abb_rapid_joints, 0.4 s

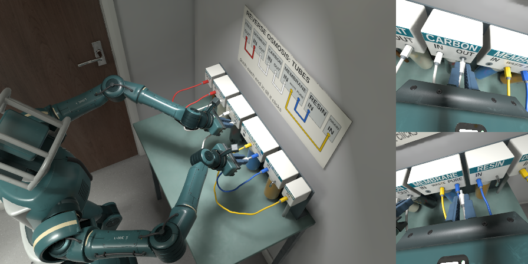R joints 110 33 -112 87 -123 52 72, 682 -169 244, 81 0 -59, 0 -100 0, 12. L joints 103 4 -113 57 -117 51 71, 728 19 210, 79 -1 -61, -1 -100 0, 12. Torso joints 398. Base. Camera 245 -683 1339, 26 52 -82, 90 -44 0
T_ROB_R: MoveAbsJ [110.3,33.0,-112.1,87.2,-123.4,52.0,72.0], vmax, fine, tool0;
T_ROB_R: g_MoveTo 12.0;
T_ROB_L: MoveAbsJ [103.0,3.7,-113.0,57.3,-116.7,50.8,71.3], vmax, fine, tool0;
T_ROB_L: g_MoveTo 12.0;
Set_torso [398.0];
Set_base [0.0,0.0,0.0];

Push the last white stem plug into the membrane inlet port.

T_ROB_R: MoveAbsJ [110.1,32.9,-112.2,86.8,-123.3,51.7,71.8], vmax, fine, tool0;
T_ROB_R: g_MoveTo 0.0;
T_ROB_L: MoveAbsJ [101.1,1.2,-112.2,50.2,-114.6,49.1,66.4], vmax, fine, tool0;
T_ROB_L: g_MoveTo 0.2;
Set_base [-0.1,0.0,0.0];
